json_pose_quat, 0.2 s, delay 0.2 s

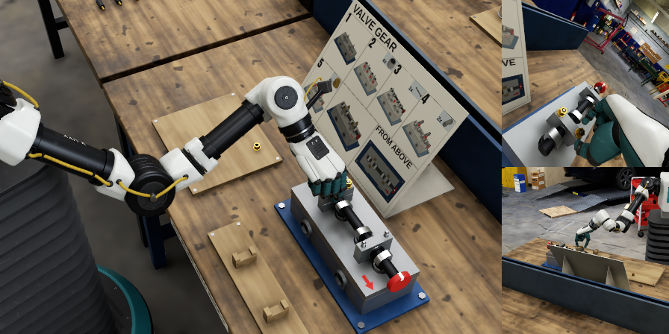R 500 -535 138, -1 -9 -100, 4 -99 9, 17, tips 14 25 124, 16 71 126, 7 44 71, -10 40 65, -22 39 57. Base. Camera -162 -1059 1197, 43 48 -76, 75 -66 0
{"arm": {"position": [0.500, -0.535, 0.138], "rotation": [0.047, 0.999, 0.021, -0.006], "gripper": 0.017, "thumb": [0.014, 0.025, 0.124], "index": [0.016, 0.071, 0.126], "middle": [0.007, 0.044, 0.071], "ring": [-0.010, 0.040, 0.065], "little": [-0.022, 0.039, 0.057]}, "base": [0.000, 0.000, 0.000]}

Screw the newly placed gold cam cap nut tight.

{"arm": {"position": [0.498, -0.535, 0.138], "rotation": [0.047, 0.999, 0.021, -0.005], "gripper": 0.013, "thumb": [0.015, 0.028, 0.124], "index": [0.015, 0.067, 0.125], "middle": [0.007, 0.044, 0.074], "ring": [-0.010, 0.040, 0.066], "little": [-0.021, 0.039, 0.059]}, "base": [0.000, 0.000, -0.001]}
